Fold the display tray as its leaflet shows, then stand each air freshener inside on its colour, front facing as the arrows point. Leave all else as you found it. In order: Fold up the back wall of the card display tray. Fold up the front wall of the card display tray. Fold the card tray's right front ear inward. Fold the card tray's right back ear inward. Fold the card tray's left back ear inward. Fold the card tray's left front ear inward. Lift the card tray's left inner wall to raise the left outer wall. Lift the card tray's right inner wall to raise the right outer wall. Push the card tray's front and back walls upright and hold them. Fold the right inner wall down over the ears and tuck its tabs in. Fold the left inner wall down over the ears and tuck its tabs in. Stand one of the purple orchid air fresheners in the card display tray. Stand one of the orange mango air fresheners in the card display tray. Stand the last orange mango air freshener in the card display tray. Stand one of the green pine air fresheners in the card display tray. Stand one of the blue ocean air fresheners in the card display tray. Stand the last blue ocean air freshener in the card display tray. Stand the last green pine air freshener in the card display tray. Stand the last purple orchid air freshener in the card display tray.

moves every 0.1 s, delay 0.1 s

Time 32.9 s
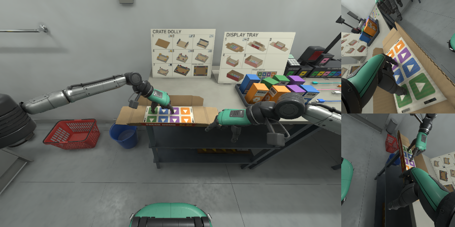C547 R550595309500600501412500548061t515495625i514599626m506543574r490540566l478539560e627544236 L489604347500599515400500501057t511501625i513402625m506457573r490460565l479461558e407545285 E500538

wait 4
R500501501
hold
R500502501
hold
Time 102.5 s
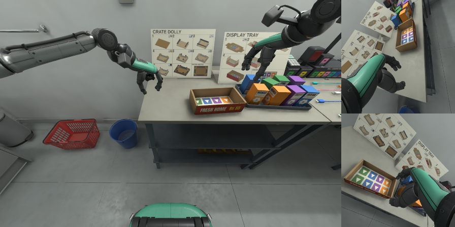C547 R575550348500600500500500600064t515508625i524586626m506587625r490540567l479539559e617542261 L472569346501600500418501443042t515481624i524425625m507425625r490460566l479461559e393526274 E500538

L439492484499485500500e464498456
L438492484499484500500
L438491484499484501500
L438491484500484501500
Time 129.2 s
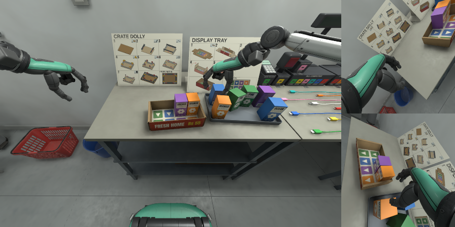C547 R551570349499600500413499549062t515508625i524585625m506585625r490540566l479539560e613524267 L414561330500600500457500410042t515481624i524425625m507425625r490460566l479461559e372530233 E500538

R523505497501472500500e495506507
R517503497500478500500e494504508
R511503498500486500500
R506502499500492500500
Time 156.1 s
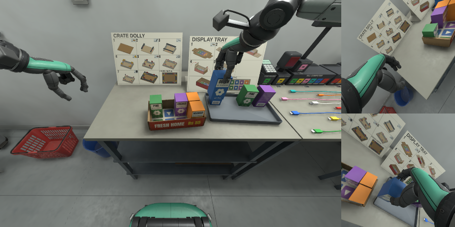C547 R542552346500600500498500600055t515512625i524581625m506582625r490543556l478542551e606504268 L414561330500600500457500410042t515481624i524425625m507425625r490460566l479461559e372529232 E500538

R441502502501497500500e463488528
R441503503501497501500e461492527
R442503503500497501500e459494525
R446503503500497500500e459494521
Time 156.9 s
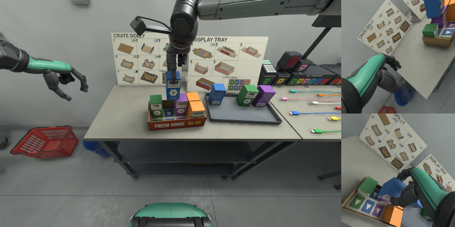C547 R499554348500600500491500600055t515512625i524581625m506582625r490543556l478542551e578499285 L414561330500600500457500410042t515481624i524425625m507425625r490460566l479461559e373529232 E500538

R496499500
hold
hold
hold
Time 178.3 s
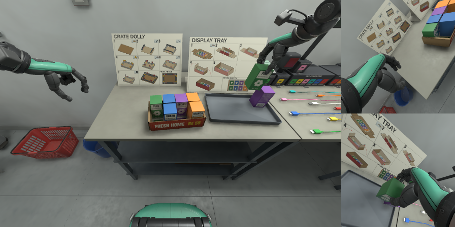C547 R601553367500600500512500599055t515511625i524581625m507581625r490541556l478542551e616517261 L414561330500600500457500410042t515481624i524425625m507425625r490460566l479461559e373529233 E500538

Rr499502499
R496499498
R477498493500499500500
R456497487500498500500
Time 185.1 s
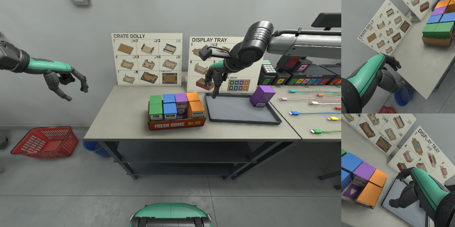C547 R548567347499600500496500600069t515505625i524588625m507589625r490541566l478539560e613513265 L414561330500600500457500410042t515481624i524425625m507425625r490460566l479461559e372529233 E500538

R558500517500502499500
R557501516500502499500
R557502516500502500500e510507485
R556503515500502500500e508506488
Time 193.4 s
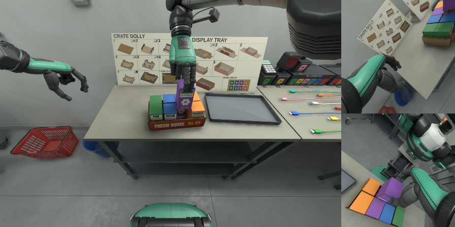C547 R513553334500600500510500400055t515511624i524580626m506581625r490542556l478542551e547499288 L414561330500600500457500410042t515481624i524425625m507425625r490460566l479461559e372529233 E500538

hold
hold
R502503496
R503507493
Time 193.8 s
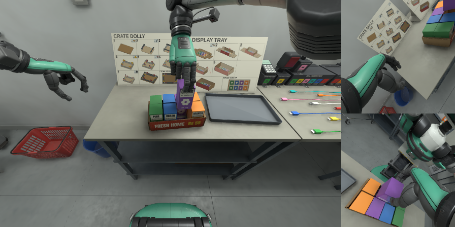C547 R513554334500600500510500400055t515511624i524580626m506581625r490542556l478542551e547499288 L414561330500600500457500410042t515481624i524425625m507425625r490460566l479461559e373529232 E500538

R502511494e513501501
R501514498e512509505
R500519500e509513507
R500522501e507515508
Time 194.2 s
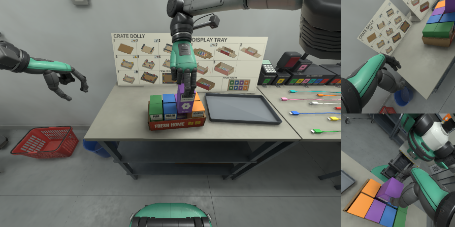C547 R514559332500600500510500400055t515511624i524580626m506581625r490542556l478542551e551501289 L414561330500600500457500410042t515481624i524425625m507425625r490460566l479461559e372529233 E500538

R500523501e507516507
R500522500e507515506
R500521498501500500500e509514506
R500521496502500500500e513511504
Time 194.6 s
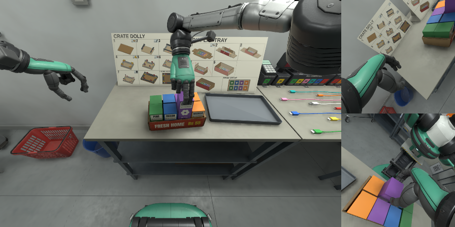C547 R514569333500600500510500400055t515511624i524580626m506581625r490542556l478542551e555508292 L414561330500600500457500410042t515481624i524425625m507425625r490460566l479461559e373530233 E500538

R500520496503500501500e514510503
R500518496504500501500e514508502
R500514496504500500500e513507501
R500510495505500501500e513502500
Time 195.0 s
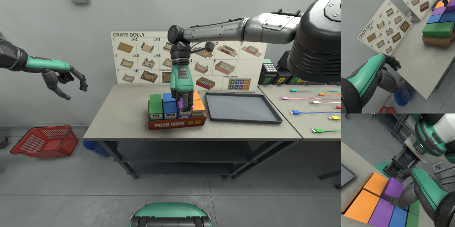C547 R514576331500600505510505401055t515511624i524580626m506581625r490542556l478542551e560511292 L414561330500600500457500410042t515481624i524425625m507425625r490460566l479461559e373529232 E500538

R501510496504500501500e512504500
R500508498503500500500t500510499i499495499m500496499e508504500
Rt500504500i500499500m500499500
R500502499t501500500i500501500m500501500
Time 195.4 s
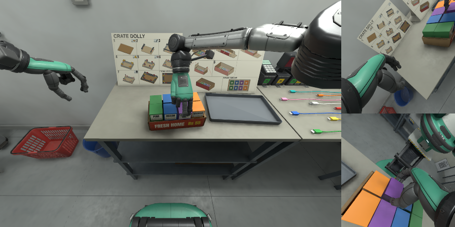C547 R514580330500599510510510401055t515510624i524579625m506580625r490542556l478542551e563512293 L414561330500600500457500410042t515481624i524425625m507425625r490460566l479461559e372530232 E500538

Rt500499500i500502500m500502500
Rt500499500i500503500m500503500
Rt500499500i500503500m500503500
Rt500496500i500506500m500506500r500499502l500499501
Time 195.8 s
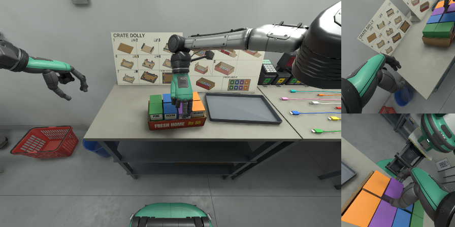C547 R514580330500599510510510401060t515507624i524582626m506583625r490542556l478542551e563512293 L414561330500600500457500410042t515481624i524425625m507425625r490460566l479461559e372529232 E500538

Rr500497503l501497503
Rr500498506l500499504
Rl501498504
Rr500500503l501499505
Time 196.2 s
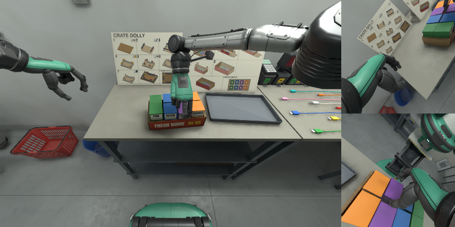C547 R514580330500599510510510401068t515504624i524587626m506588625r490540560l478540554e563512293 L414561330500600500457500410042t515481624i524425625m507425625r490460566l479461559e373529232 E500538

Rr500500502
Rt501499500r500500502l500500503
Rr500500502
Rr500500502
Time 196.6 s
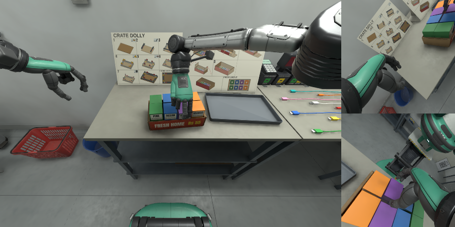C547 R514580330500599510510510401069t515504624i524587626m506588625r490540564l478539559e564512293 L414561330500600500457500410042t515481624i524425625m507425625r490460566l479461559e373529232 E500538

R500497500r500500502l500500501
R501481501496500500500
R504465501491502500500t500500501
R511465500492512500500
R518475499495523500500t500502500e522490494
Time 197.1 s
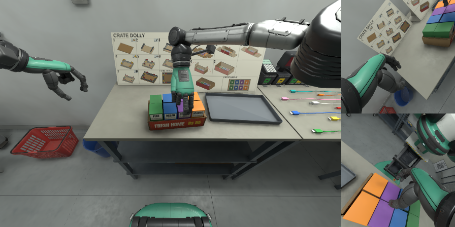C547 R515571330500600503507503400069t515504625i524587626m506588625r490540566l478539560e564511292 L414561330500600500457500410042t515481624i524425625m507425625r490460566l479461559e373529232 E500538

R527484498498531500500e537490490
R531489497499534500500e547495487
R532492497499535500500e552501483
R531493497499535500500e552506480
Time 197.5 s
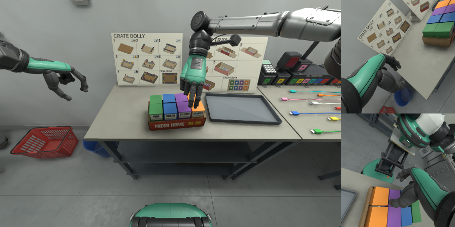C547 R526565330500600500464500407067t516506624i524587626m506588625r490540566l478539560e581509287 L414561330500600500457500410042t515481624i524425625m507425625r490460566l479461559e372529233 E500538

R531492497500536500500e552505474
R532493497500536500500e548505472
R532492497500536500500e545507469
R532491497500535500500e541506466
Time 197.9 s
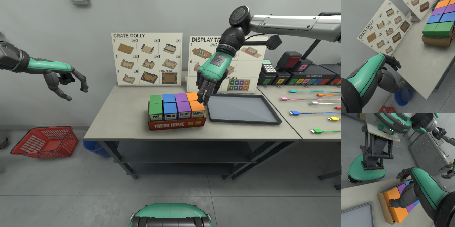C547 R539563329500600500422500437067t516506624i524587626m506588625r490540566l478539560e602511276 L414561330500600500457500410042t515481624i524425625m507425625r490460566l479461559e372529232 E500538

R532493496500535500500
R531492497500535500500
R531493497499536500500
R531492497499536500500
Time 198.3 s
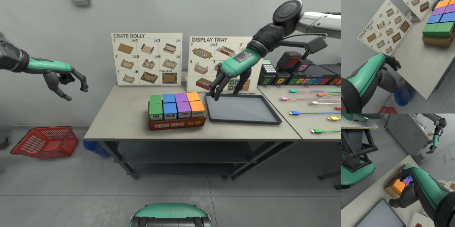C547 R552559327500600500402500483067t516506624i524587626m506588625r490540566l478539560e616514260 L414561330500600500457500410042t515481624i524425625m507425625r490460566l479461559e372529232 E500538

R531492497500535500500e522507461
R529493497500533499500
R518495498500521500500
R507498499500508500500
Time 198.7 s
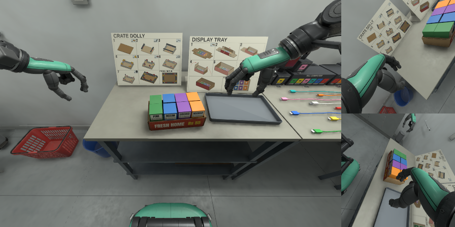C547 R564556326500600500405500531067t516506624i524587626m506588625r490540566l478539560e623518247 L414561330500600500457500410042t515481624i524425625m507425625r490460566l479461559e372529233 E500538

hold
hold
hold
hold
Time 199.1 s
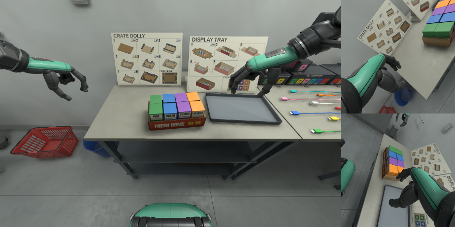C547 R565556326500600500406500533067t516506624i524587626m506588625r490540566l478539560e624518246 L414561330500600500457500410042t515481624i524425625m507425625r490460566l479461559e373529232 E500538

hold
hold
hold
hold
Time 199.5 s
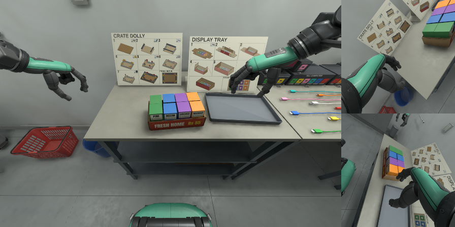C547 R565556326500600500406500533067t516506624i524587626m506588625r490540566l478539560e624518246 L414561330500600500457500410042t515481624i524425625m507425625r490460566l479461559e372529232 E500538

hold
hold
hold
hold
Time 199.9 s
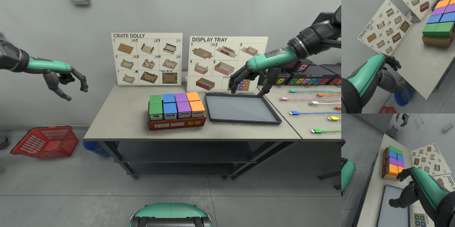C547 R565556326500600500406500533067t516506624i524587626m506588625r490540566l478539560e624518246 L414561330500600500457500410042t515481624i524425625m507425625r490460566l479461559e372529233 E500538

done
